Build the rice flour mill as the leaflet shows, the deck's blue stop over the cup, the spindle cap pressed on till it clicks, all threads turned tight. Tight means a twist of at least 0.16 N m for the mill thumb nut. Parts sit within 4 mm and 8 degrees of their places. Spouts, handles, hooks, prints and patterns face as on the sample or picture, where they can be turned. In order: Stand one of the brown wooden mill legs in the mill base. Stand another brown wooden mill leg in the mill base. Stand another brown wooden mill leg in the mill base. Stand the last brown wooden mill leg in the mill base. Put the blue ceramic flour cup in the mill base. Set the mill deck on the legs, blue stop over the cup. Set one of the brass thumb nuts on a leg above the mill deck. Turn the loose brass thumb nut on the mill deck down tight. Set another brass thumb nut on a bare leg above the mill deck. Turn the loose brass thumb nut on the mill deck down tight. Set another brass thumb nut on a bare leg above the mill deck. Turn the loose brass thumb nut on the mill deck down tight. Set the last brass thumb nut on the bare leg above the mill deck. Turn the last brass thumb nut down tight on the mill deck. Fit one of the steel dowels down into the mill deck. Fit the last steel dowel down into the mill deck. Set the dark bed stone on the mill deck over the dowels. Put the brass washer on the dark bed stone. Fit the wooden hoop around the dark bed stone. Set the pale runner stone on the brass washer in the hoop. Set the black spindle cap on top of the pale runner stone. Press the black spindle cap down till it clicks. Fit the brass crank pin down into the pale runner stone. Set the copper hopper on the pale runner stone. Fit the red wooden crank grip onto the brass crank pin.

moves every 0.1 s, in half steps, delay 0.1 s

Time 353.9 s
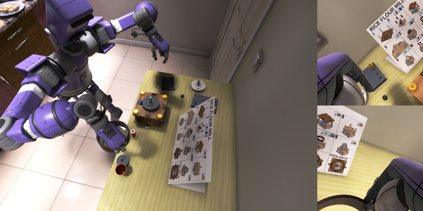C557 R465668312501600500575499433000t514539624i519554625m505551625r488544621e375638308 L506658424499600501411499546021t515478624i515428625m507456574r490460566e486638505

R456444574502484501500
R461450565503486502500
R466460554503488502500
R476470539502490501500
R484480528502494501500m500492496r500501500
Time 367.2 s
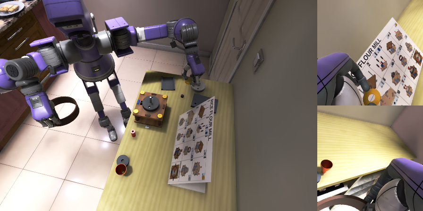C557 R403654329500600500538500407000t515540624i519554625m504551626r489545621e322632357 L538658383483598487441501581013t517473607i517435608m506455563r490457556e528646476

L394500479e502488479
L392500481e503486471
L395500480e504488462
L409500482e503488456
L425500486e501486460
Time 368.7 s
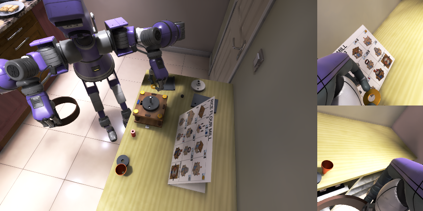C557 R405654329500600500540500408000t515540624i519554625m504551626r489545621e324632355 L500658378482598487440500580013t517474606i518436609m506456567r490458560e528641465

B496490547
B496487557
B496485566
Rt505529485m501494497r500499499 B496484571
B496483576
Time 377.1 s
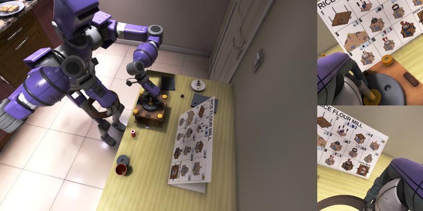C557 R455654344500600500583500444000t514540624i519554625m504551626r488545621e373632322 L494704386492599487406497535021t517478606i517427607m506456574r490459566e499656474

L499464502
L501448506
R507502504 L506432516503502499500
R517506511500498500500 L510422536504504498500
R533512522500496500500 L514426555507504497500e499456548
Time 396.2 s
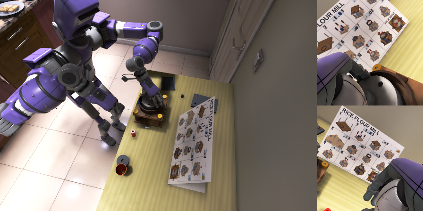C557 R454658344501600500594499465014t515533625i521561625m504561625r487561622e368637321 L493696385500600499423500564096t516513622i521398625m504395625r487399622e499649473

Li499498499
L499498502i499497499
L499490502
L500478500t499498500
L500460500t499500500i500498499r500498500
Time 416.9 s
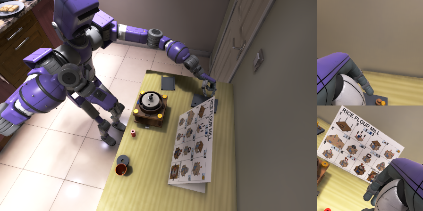C557 R454658344501600500594499465014t515533625i521561625m504561625r487561622e368637321 L581708402506575434400499490010t515471624i515435625m506457573r490460565e498668483

L504532479
L502524487
L501514491
hold
L500502500
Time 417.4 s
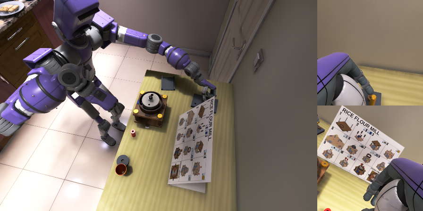C557 R454658344501600500594499465014t515533625i521561625m504561625r487561622e368637321 L582715397506575434400499491013t515473625i516433626m506457574r490460566e497671474

hold
hold
hold
L502500501501498498500t500496500i500504500
Lt500494500i500507500
Lt500494500i500507500
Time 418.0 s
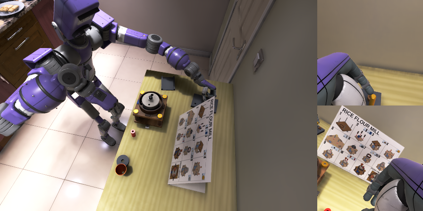C557 R454658344501600500594499465014t515533625i521561625m504561625r487561622e368637321 L582715397507575434401500490010t515471625i516435626m506457574r490460566e497671475

Lt500495500i500507500
Lt500495500i501507500
Lt500495500i501507500
Lt500498500
Lt500495498i501508497m500500499r500500499
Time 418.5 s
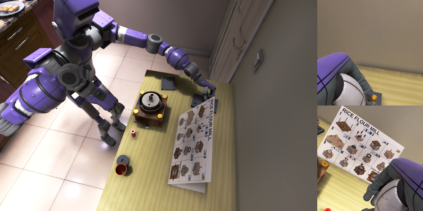C557 R454658344501600500594499465014t515533625i521561625m504561625r487561622e368637321 L582715397507575434401500490000t515465625i516444627m506457574r490460566e497671475

Lt501489496i502511496m500500497r500500497
Lt502483494i502512495
Li502509496m500500497r500500497
Lt502484495i502509496m500500497r500500497
Li501509496m500500497r500500497
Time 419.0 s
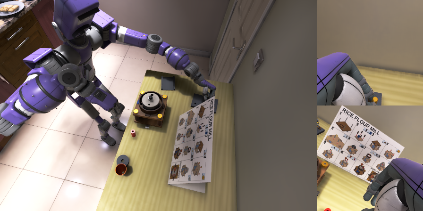C557 R454658344501600500594499465014t515533625i521561625m504561625r487561622e368637321 L582715397507575434401500490000t515467625i517448626m506457571r490460563e497671475

hold
Li501509496m500500497r500499497
L500498500
L499486502i502508496m500500497r500499497
L497470501
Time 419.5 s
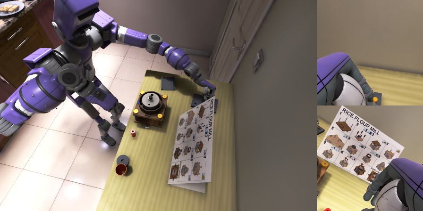C557 R454658344501600500594499465014t515533625i521561625m504561625r487561622e368637321 L582715397507575434401500490000t515467625i517448626m506456566r490459558e497671475

L493448500t503484495i502508496m500499498r500499498e507472522
L483432496e507464529
L466416494e507462541
L449406490500502500500e504460544
L439402490
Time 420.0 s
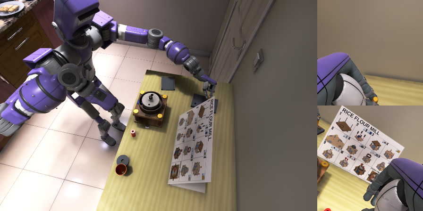C557 R454658344501600500594499465014t515533625i521561625m504561625r487561622e368637321 L577698396507575434401500489000t515467625i518448626m506455564r490458556e499662484

L437404489
L436406488
L432412486
L419436484e498468521
L403464483
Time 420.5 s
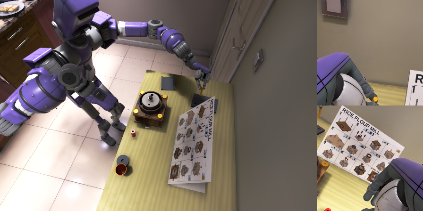C557 R454658344501600500594499465014t515533625i521561625m504561625r487561622e367637321 L560674393507575434401501490000t515467625i518448626m506455564r490458556e499653490

L392484481
L389494479t504484494i500508496m500499499r500499500
L387502478
L386502477e502494487
L386502477e503490478
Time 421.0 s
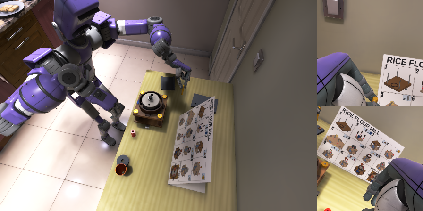C557 R454658344501600500594499465014t515533625i521561625m504561625r487561622e368637321 L531670388507575434401501490001t517467625i517448626m506455563r490457556e499652491

L387500478
L386502479
L391502480
L405508480e502494451
L422512484
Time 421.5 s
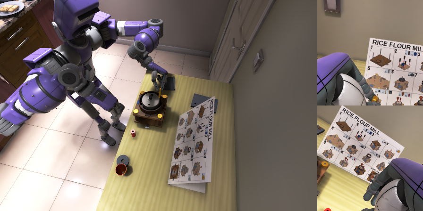C557 R454658344501600500594499465014t515533625i521561625m504561625r487561622e368637321 L502671383507575434401501490000t517467624i517448626m506455563r490457556e500650480

L447520489
L470524494
L489518498t500484495i501507496
hold
Lt501484495i502510496
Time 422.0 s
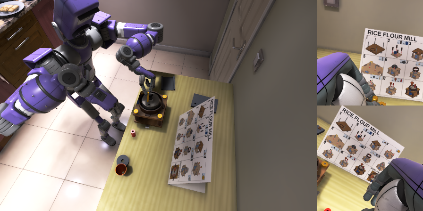C557 R454658344501600500594499465014t515533625i521561625m504561625r487561622e368637321 L492675381507575434400500490000t517466624i516447626m506455563r490457556e500652475

hold
L498500499501502498500t501488496i502514495
L498510489502502489500
L494520479503500481500
L495520482
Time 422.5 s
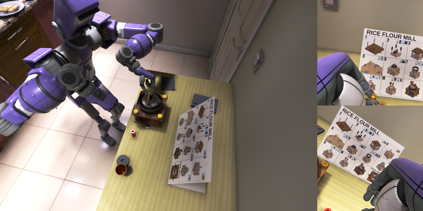C557 R454658344501600500594499465014t515533625i521561625m504561625r487561622e368637321 L492677380510575435401505491000t517463624i516444626m506454563r490457556e499653472

L497510493
L502504501
L501504503
L500506500501500498500
hold
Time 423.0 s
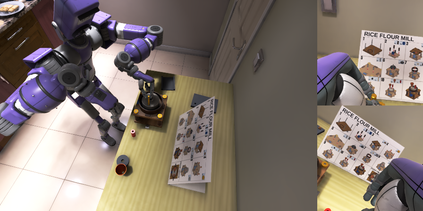C557 R454658344501600500594499465014t515533625i521561625m504561625r487561622e368637321 L491679379513575436401509491000t517463624i516444626m506455563r490457556e499654470

L500504500500500500500
hold
hold
Lt499488496
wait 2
L502502501
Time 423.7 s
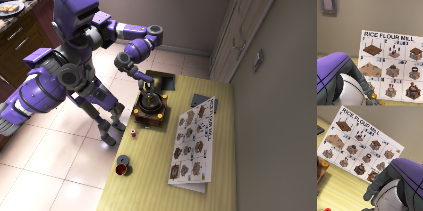C557 R454658344501600500594499465014t515533625i521561625m504561625r487561622e368637321 L491679379514575436401510491000t517463624i516444626m506455563r490457556e499654470

hold
L499504502
L497504501
L497504498
L501502496
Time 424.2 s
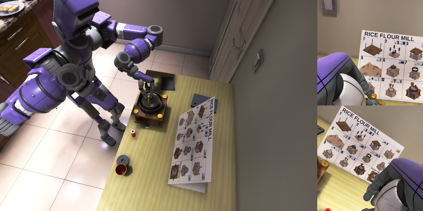C557 R454658344501600500594499465014t515533625i521561625m504561625r487561622e368637321 L491679379514575435401510491000t517463624i516444626m506455563r490457556e499654470

hold
hold
hold
L499504502t498488496
hold
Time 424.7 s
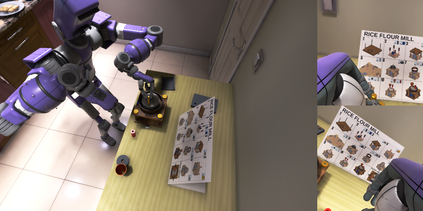C557 R454658344501600500594499465014t515533625i521561625m504561625r487561622e368637321 L491679378514575436401510491000t516463624i516444626m506455563r490457556e499654470

hold
hold
L503494499e500488500
L501484498
L500480500i502515494
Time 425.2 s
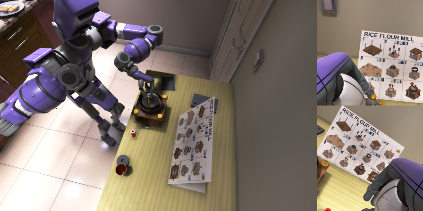C557 R454658344501600500594499465014t515533625i521561625m504561625r487561622e368637321 L491678379513575436401510491000t514463624i516445626m506455563r490457556e499652470

L500484500
L500490500
hold
hold
Lt503488496i503514495
hold
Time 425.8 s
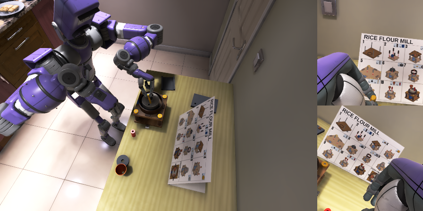C557 R454658344501600500594499465014t515533625i521561625m504561625r487561622e368637321 L491676379513575436401510491000t514464624i516445626m506454563r490457556e499651470

L503508499504500505500
L504516498505500511500
L504514498
L503510499
L500506500
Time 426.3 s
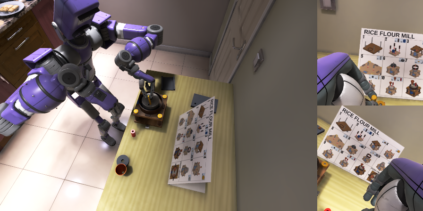C557 R454658344501600500594499465014t515533625i521561625m504561625r487561622e368637321 L492678378510577437401505491000t514464624i518445626m506455563r490457556e499652470

L500506500
L500506500
hold
L500504500t503487496
L500504500
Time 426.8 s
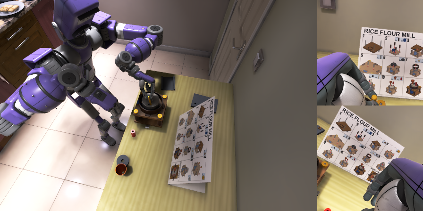C557 R454658344501600500594499465014t515533625i521561625m504561625r487561622e368637321 L492679378510577437401505491000t515464624i518445626m506455563r490457556e499653470

hold
hold
L500498500
L500492500
L502492501
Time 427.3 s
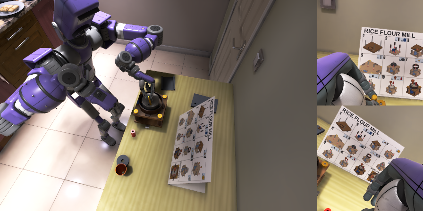C557 R454658344501600500594499465014t515533625i521561625m504561625r487561622e368637321 L492679378510577437401505491000t516464624i518445626m506455563r490457556e499653470

hold
L503500499
L501502498
L500506500
hold
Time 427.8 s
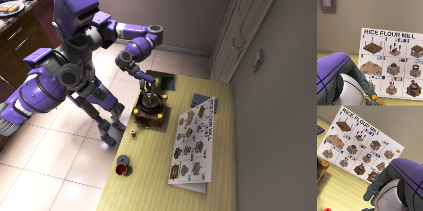C557 R454658344501600500594499465014t515533625i521561625m504561625r487561622e368637321 L492679378510577437401505491000t516464624i518445626m506455563r490457556e499653470

L500504500t504487496
L500504500
L500504500
hold
hold
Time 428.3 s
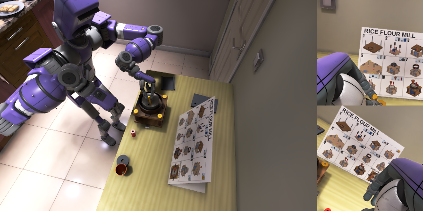C557 R454658344501600500594499465014t515533625i521561625m504561625r487561622e368637321 L492679378510577437401506491000t517464624i518445626m506454563r490457556e499654470

hold
L502502501
hold
L499502502
L497502501
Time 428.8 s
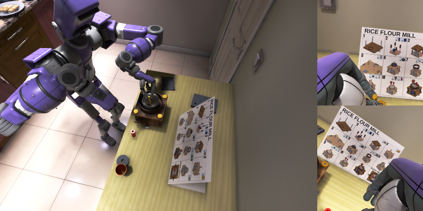C557 R454658344501600500594499465014t515533625i521561625m504561625r487561622e368637321 L492679378510577437401506491000t517464624i518445626m506454563r490457556e499654471

L497502498
L501502496e499494497
hold
hold
hold
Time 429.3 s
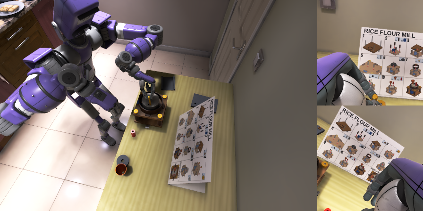C557 R454658344501600500594499465014t515533625i521561625m504561625r487561622e367637321 L492679378510577437401506491000t517464624i518445626m506454563r490457556e499653470

hold
L500496500
L499492502
L499492502
L497494501
L499498502
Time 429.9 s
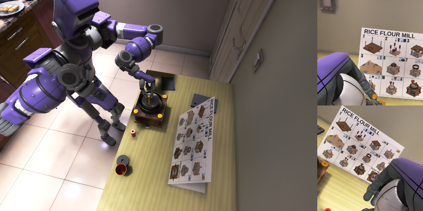C557 R454658344501600500594499465014t515533625i521561625m504561625r487561622e367637321 L492678378510577437401505491000t518464624i518445626m506454563r490457556e499652470

L500502500
L500506500
L500506500
L500506500
L500504500
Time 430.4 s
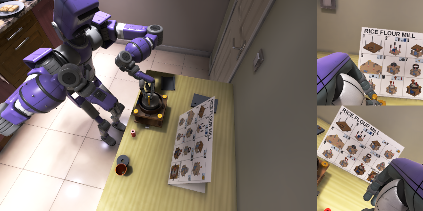C557 R454658344501600500594499465014t515533625i521561625m504561625r487561622e367637321 L492679378510577437401505491000t518464624i518445626m506455563r490457556e499653470

hold
L500502500
Lt500487496
L500502500
hold
L502502501
hold
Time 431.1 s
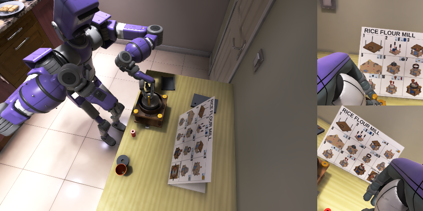C557 R454658344501600500594499465014t515533625i521561625m504561625r487561622e367637321 L492679378510577437401505491000t518464624i518445626m506454563r490457556e499653471

hold
L499502502
L497502501
L498502499
L501502496
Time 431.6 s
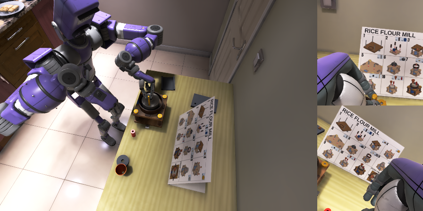C557 R454658344501600500594499465014t515533625i521561625m504561625r487561622e367637321 L492679379510577437401505491000t517464624i518445626m506455563r490457556e499653471

hold
hold
L502502501
hold
hold
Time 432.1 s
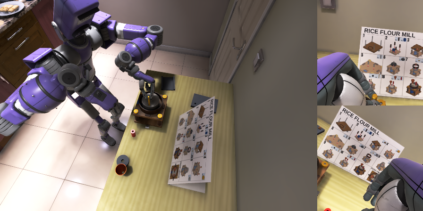C557 R454658344501600500594499465014t515533625i521561625m504561625r487561622e367637321 L492679378510577437401505491000t517464624i518445626m506455563r490457556e499653470

hold
L500496500
L500492500
L499492497
L501494496
L501498496
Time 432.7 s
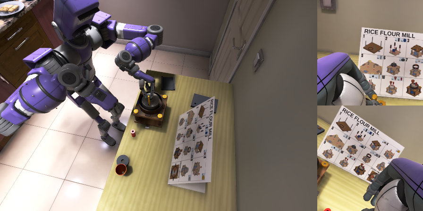C557 R454658344501600500594499465014t515533625i521561625m504561625r487561622e367637321 L492678378510577437401505491000t517464624i518445626m506454563r490457556e499653470

L501502498
L500506500
L499506502
L499506502
L500504500
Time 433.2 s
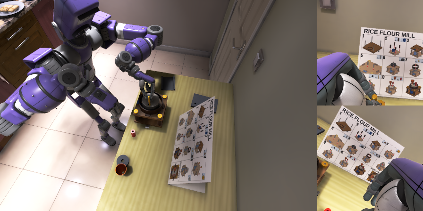C557 R454658344501600500594499465014t515533625i521561625m504561625r487561622e367637321 L492679378510577437401505491000t517464624i518445626m506455563r490457556e499653470

hold
hold
hold
L502502501
hold
L499502502
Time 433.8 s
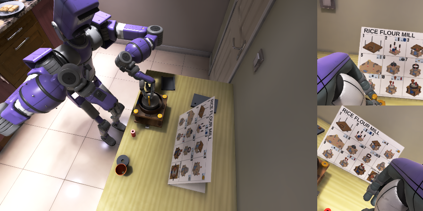C557 R454658344501600500594499465014t515533625i521561625m504561625r487561622e367637321 L492679378510577437401505491000t517464624i518445626m506455563r490457556e499654470

hold
L498502499
L501502496
hold
L501502498
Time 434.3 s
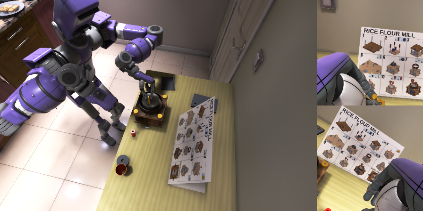C557 R454658344501600500594499465014t515533625i521561625m504561625r487561622e367637321 L492679378510577437401505491000t517464624i518445626m506455563r490457556e499654470

hold
L502502501
hold
L500502500
hold
L500500500
L500492500e500488500
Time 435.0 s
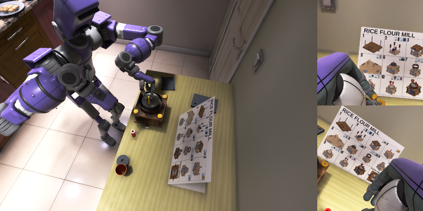C557 R454658344501600500594499465014t515533625i521561625m504561625r487561622e367637321 L492679378510577437401505491000t517464624i518445626m506455563r490457556e499654470

L499484502
L497480501
L497484501
L500490500
hold
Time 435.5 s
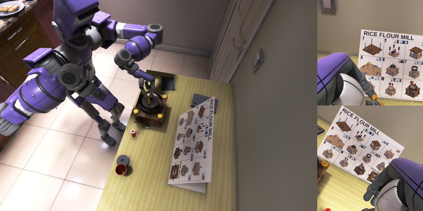C557 R454658344501600500594499465014t515533625i521561625m504561625r487561622e367637321 L491676378510577437401505491000t517464624i518445626m506454563r490457556e499651470

Lt502487496
hold
hold
L499510502501500506500
L498518503502500508500
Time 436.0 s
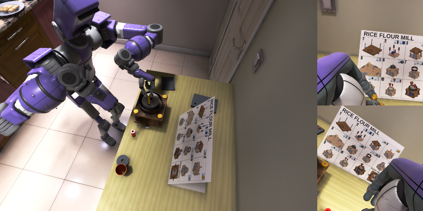C557 R454658344501600500594499465014t515533625i521561625m504561625r487561622e367637321 L492676378510577437401505491000t517464624i518445626m506455563r490457556e499651470

L499516502501500506500
L499510502
L500506500
L500506500
L500506500
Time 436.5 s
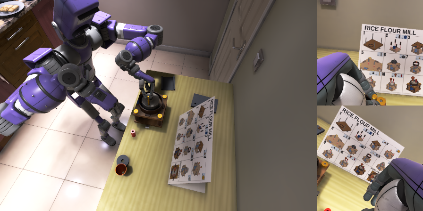C557 R454658344501600500594499465014t515533625i521561625m504561625r487561622e367637321 L491679379507578438400502491000t517464624i518445626m506455563r490457556e499653471

L500504500
hold
hold
L502502501
hold
hold
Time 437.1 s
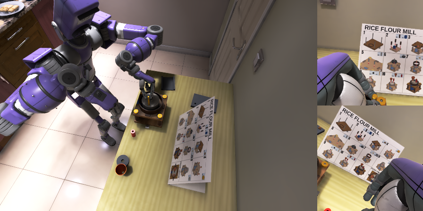C557 R454658344501600500594499465014t515533625i521561625m504561625r487561622e367637321 L491680379507578438400502491000t517464625i518445626m506455563r490457556e499654471

L499502502
L497502501
L498502499
L499502497
L502502497
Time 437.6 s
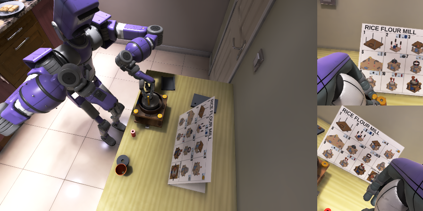C557 R454658344501600500594499465014t515533625i521561625m504561625r487561622e367637321 L491680379507578438400502491000t517464625i518445626m506455563r490457556e499654471

hold
L500502500
hold
hold
hold
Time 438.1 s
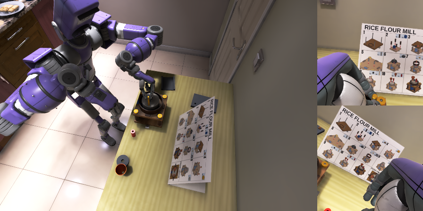C557 R454658344501600500594499465014t515533625i521561625m504561625r487561622e367637321 L491680379507578438400502491000t518464625i518444626m506455563r490457556e499654471

Lt501493498i500507498
Lt501500500i500501500
Lt500501500i500499500
Lt500502500i500499500
Lt500502500i500498500
Lt500503500i500498500
Lt499504500i499494499m500501504r500501504
Lt498502500i498495499m500502507r500501505
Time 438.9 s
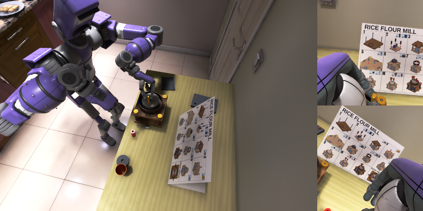C557 R454658344501600500594499465014t515533625i521561625m504561625r487561622e367637321 L491680379507578438400502491005t518468625i518442626m506455563r490457556e499654471

Lm500501507r500501505
Lm500499504r500501505
Lm500500502r500501505
Lm500500502r500501504
Lt499500500m500500502
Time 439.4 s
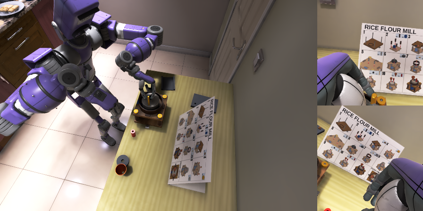C557 R454658344501600500594499465014t515533625i521561625m504561625r487561622e367637321 L491680379507578438400502491008t516469625i516437626m506456571r490459565e499654471

Lm500500502
Lm500500502
L500496500506500502500
L501488498515500503500
L501478496524500504500e494460469
L499474494531500504500
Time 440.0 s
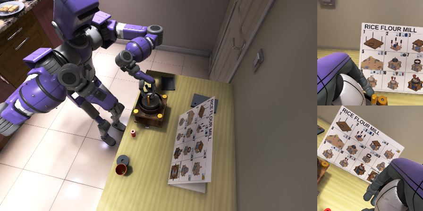C557 R454658344501600500594499465014t515533625i521561625m504561625r487561622e368637321 L491679379506582444400501491008t515469625i516437626m506456574r490460566e499650467

L499474494533500505500e488450461
L499476494528500504500e487444469
L499482497519500503500e489454481
hold
L500498500503500499500
